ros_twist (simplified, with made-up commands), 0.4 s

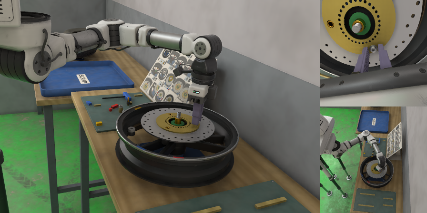R 709 -76 141, 0 0 -100, 70 71 0, 21. Base. Camera 249 -801 541, 38 83 -40, 92 -38 8

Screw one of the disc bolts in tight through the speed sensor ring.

twist: {linear: {x: 0.001, y: 0.000, z: 0.001}, angular: {x: 0.00, y: 0.00, z: 1.27}}
gripper: {position: 0.021}
cmd_vel: {linear: {x: 0.000, y: 0.000}, angular: {z: 0.000}}
